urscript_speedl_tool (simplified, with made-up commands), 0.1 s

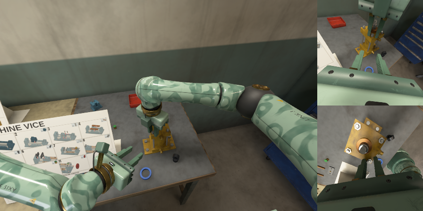R -22 453 324, 1 100 -1, 81 -2 -58, 21. L -84 445 226, 46 49 74, 85 0 -53, 36. Base. Head -13 44. Camera 620, 0 69 72, 100 0 0

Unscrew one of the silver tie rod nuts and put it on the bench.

right: speedl(in_tool([-0.002, -0.003, 0.005, -0.02, -0.01, 2.21]), a=5)
right: rq_move(206)
left: speedl(in_tool([0.000, 0.000, 0.000, 0.00, 0.00, 0.00]), a=5)
left: rq_move(171)
set_base([0.000, 0.000, 0.00])
set_head([0.00, 0.00])
